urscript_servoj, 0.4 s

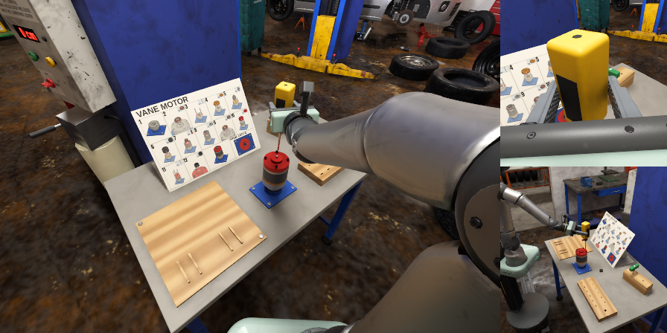R joints -11 -2 -3 132 -4 -29 3, 580 83 316, 97 17 -19, 17 -98 0, 55. Torso joints 489. Base. Head 2 45. Camera 14 153 645, 70 3 -71, 4 -100 0
servoj([-0.1841, -0.0263, -0.0461, 2.2980, -0.0753, -0.5127, 0.0608])
rq_move(128)
set_torso([0.489])
set_base([0.000, 0.000, 0.0000])
set_head([0.0378, 0.7884])

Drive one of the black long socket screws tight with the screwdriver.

servoj([-0.1831, -0.0146, -0.0464, 2.3080, -0.0757, -0.5352, 0.0603])
rq_move(151)
set_base([0.000, 0.000, 0.0005])
set_head([0.0353, 0.7889])
